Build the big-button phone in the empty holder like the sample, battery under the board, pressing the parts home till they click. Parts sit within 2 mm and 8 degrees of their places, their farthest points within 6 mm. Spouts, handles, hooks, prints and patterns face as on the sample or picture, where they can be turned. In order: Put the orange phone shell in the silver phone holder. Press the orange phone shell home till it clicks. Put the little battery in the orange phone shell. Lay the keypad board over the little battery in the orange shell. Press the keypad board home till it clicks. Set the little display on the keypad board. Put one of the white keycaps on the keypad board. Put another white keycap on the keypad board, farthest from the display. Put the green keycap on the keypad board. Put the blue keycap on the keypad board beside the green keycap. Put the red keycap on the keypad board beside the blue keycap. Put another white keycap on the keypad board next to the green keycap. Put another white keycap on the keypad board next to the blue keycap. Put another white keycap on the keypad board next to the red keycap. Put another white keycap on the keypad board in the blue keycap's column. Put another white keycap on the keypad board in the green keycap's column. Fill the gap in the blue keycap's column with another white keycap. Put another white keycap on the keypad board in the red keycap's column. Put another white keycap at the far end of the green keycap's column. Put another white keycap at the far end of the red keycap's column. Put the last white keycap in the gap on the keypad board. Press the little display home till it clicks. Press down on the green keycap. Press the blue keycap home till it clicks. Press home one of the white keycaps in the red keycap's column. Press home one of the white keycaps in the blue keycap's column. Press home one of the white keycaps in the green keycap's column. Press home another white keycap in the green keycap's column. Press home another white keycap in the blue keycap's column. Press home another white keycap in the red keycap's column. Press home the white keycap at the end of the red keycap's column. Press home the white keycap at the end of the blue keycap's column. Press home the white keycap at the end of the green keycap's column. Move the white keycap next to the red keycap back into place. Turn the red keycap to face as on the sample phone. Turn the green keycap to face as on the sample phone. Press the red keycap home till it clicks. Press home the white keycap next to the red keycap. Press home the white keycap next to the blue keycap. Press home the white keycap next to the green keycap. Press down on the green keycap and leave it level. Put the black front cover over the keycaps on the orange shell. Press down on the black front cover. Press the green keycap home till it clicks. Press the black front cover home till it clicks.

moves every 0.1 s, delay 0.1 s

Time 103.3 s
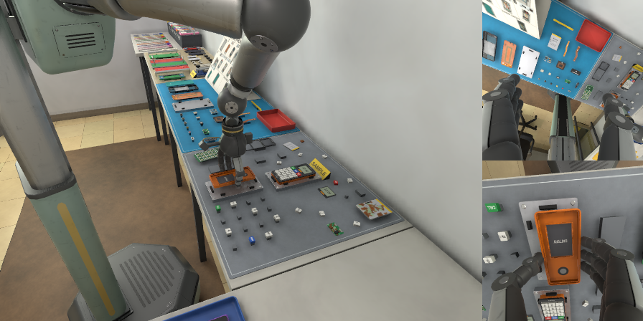C534 R494629421500600500463499593056t500461645i523535646m500535646r477535646e511513365 L484531540500600499565499424126t500576645i523426647m500426647r477426647e408450534

R502499496
hold
hold
hold
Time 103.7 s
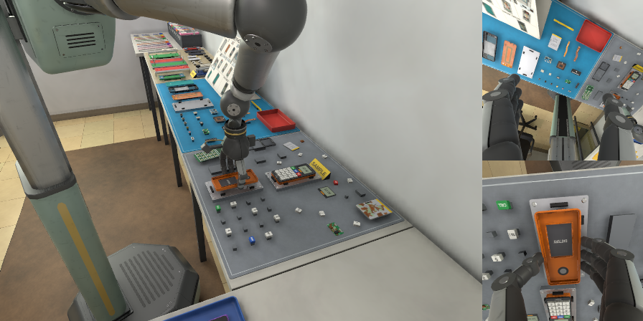C534 R495629420500600500463500593056t500461645i523535646m500535646r477535646e509512360 L484532541500600499565499424126t500576645i523426647m500426647r477426647e408451535

R497503500
R497506500
R498506501
R498504501500501500500
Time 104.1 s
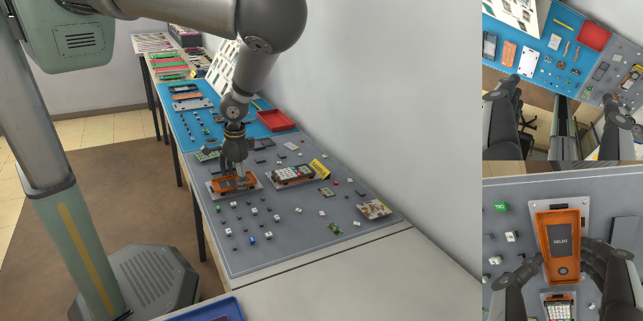C534 R495631419500600500463500593056t500461645i523535646m500535646r477535646e510513361 L484531540500600499565499424126t500576645i523426647m500426647r477426647e408451534

R498503500
R498502500
hold
hold
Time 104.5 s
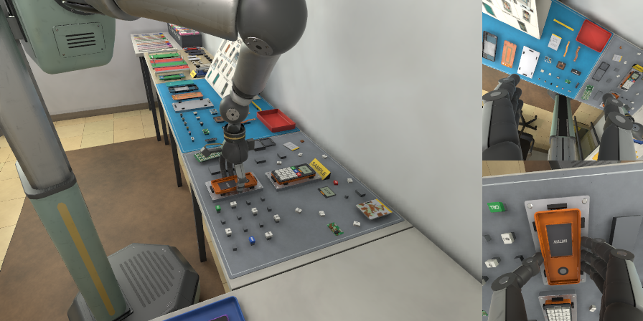C534 R495632420499600500464499593056t500461645i523534646m500534646r477534646e510514362 L484532541500600499565499424126t500576645i523426647m500426647r477426647e408451535

hold
Rt500509499i500495499m500495499r500495499
Rt500503500i500498500m500498500r500498500
Rt500499500i500501500m500501500r500501500
hold
Rt500499500i500501500m500501500r500501500
Ri500502500m500502500r500501500
Rt500497500i500504500m500504500r500504500
Rt500495500i500508500m500507500r500507500
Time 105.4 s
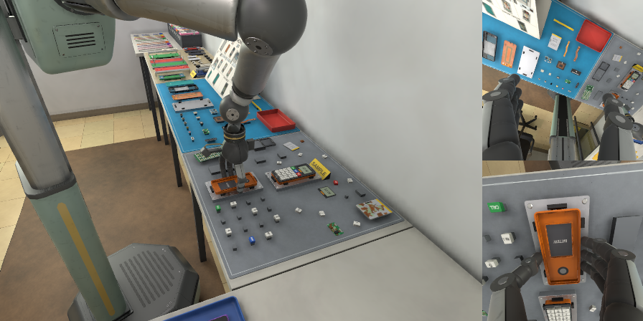C534 R495632420499600500463499593059t500459645i523536646m500536646r477536646e510514362 L484532541500600499565499424126t500576645i523426647m500426647r477426647e408451534

Rt500496500i500508500m500508500r500508500
Rt500499500i500507500m500507500r500507500
Rm500505500r500505500
Ri500501500m500501500r500501500
